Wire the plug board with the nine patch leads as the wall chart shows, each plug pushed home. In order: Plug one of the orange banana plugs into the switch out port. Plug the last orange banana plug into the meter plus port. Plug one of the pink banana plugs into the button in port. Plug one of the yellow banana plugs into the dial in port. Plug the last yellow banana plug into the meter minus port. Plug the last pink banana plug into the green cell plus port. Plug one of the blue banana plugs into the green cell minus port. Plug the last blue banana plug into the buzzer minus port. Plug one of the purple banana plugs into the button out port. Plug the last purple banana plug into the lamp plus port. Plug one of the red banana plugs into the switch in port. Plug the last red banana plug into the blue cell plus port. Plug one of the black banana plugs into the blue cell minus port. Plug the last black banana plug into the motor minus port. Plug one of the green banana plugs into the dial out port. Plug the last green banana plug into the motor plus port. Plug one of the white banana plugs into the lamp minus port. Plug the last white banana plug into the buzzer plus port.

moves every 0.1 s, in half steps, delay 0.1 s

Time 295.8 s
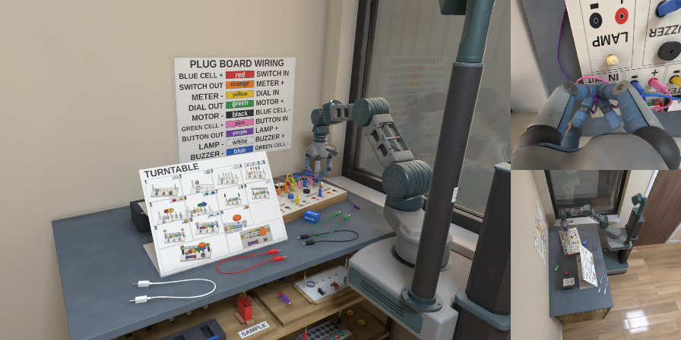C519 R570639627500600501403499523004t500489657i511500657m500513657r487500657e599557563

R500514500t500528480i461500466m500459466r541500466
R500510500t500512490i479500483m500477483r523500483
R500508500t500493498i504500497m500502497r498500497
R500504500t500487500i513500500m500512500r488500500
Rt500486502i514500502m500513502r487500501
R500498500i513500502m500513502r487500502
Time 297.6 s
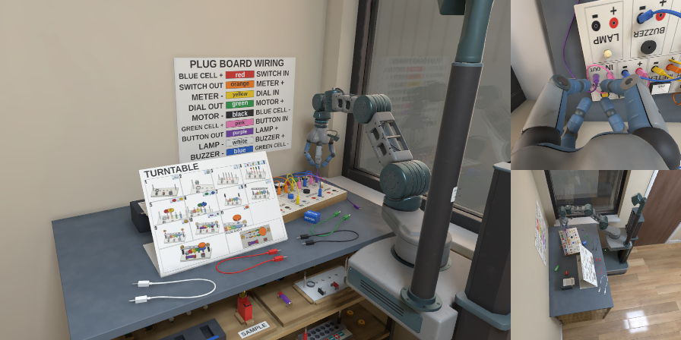C519 R570620627499600502403499523029t500476658i524500657m500524657r475500657e599553560

R500430500e471492489
R500454500e452492485
R495480498e462496488
R499496496500500500500e484496491
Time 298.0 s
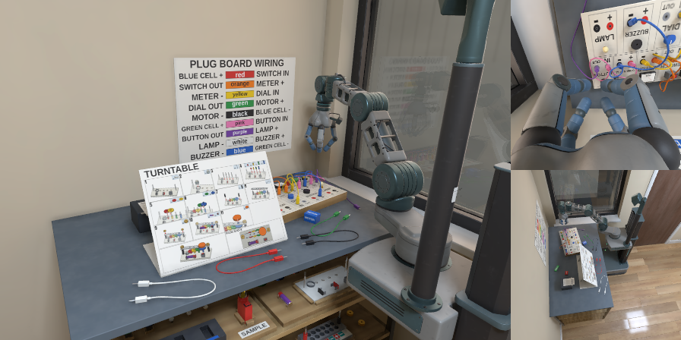C519 R570605627499600503403498523030t500476658i524500658m500524657r475500657e594551558

hold
hold
R500502500
hold
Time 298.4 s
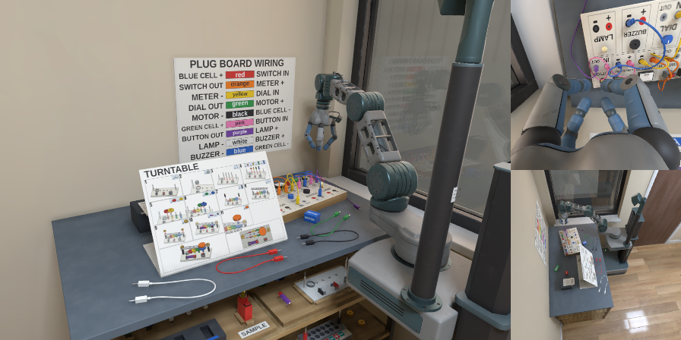C519 R570604627499600503403498523030t500476658i524500658m500524657r475500657e592551557

R507502491
R520504472497502499500e523476475
R538504446493506498500e540462458
R559506421490508497500
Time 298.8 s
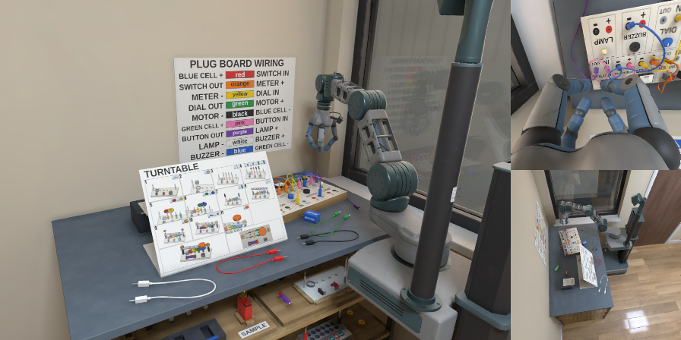C519 R572605624499600503403499524030t500476658i524500658m500524657r475500657e594548555

R569508403488510496500
R572510393485510495500
R575518394485510495500
R574536399485512495500
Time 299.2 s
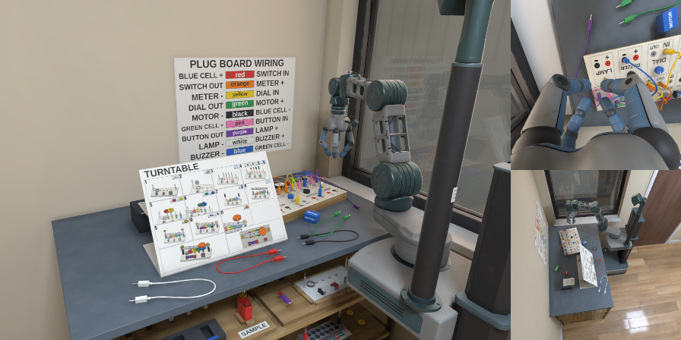C519 R585606605502600495405503530030t500476658i524500658m500524657r475500657e604539539

R563560409485512493500
R548592432485512493500
R532612454485510493500
R525614468485510493500
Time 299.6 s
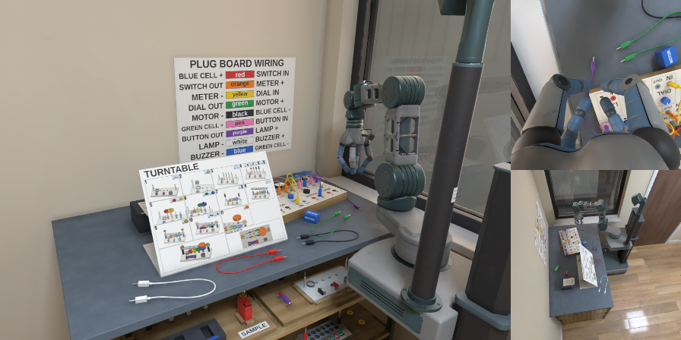C519 R599619587505599486408510538030t500476658i524500658m500524657r475500657e610535528

R517598477489508493500
R510574486
R504544494499502498500
R502518499
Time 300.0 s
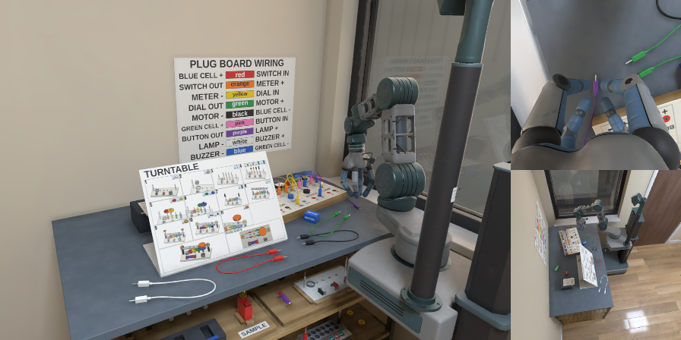C519 R603640581508597477411517541030t500476658i524500658m500524657r475500657e609537536

R500504500
hold
hold
R499516496501498502500
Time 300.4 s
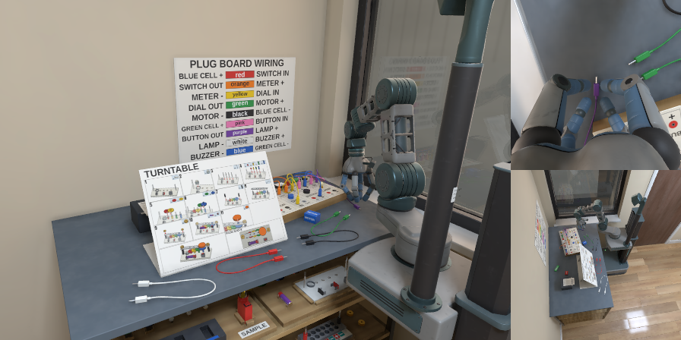C519 R603642581508597477411517542030t500476658i524500658m500524657r475500657e609538538

R499532492
R502534493498498501500
R501528496
R500516500
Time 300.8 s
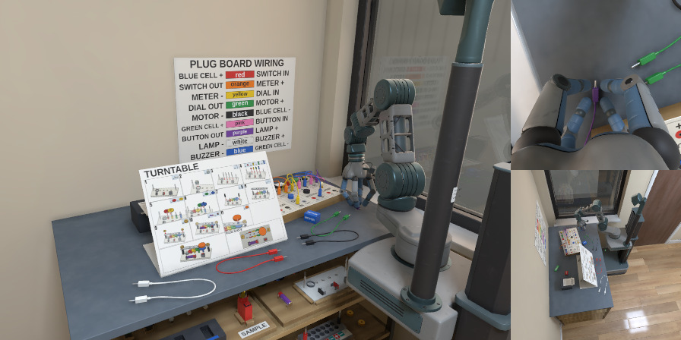C519 R603648580508597477410517541030t500476658i524500658m500524657r475500657e608539540

hold
hold
Rm500490499r510500499
hold
Rm500492499r507500500
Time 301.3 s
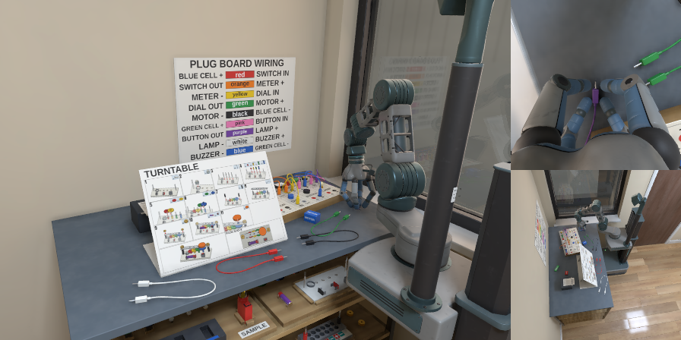C519 R603649580508597477410517541028t500476658i524500658m500522657r477500657e608539541

Rm499497500r502501501
Rm499497499r502501500
Rm499497499r502501500
Rm499497499r502501500
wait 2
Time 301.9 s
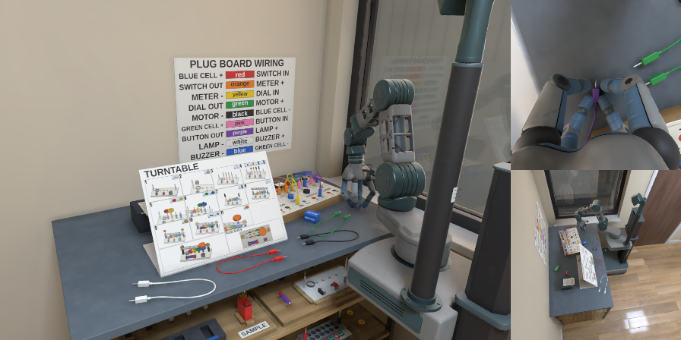C519 R603649580508597477410517541024t500476658i524500658m500519658r481500658e608539541

R503486490
R509470478500496500500
R518476455500494500500r503500499
R524496438500492500500
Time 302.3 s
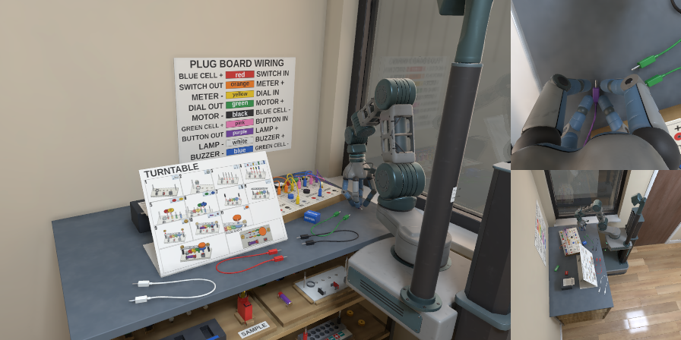C519 R604646578508597477410517540025t500476658i524500658m500519658r480500659e609538537

R519518453r504500499
R509528478500496500500
R501520496
R499508498r504500498
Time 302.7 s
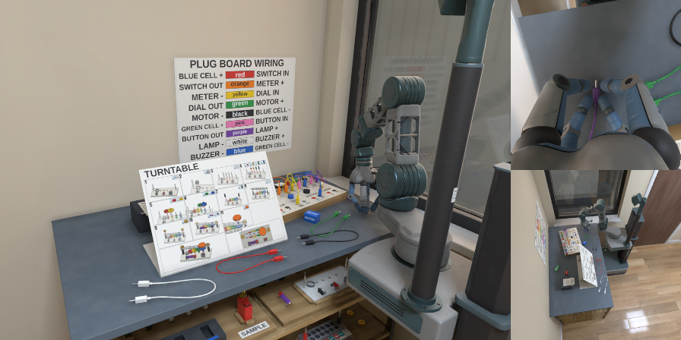C519 R607648569509597478408516536025t500476658i524500658m500519658r480500659e611536531

Rr502500499
hold
R500502500495500498500m500498499r501500500
R498502505476500492500m500499500
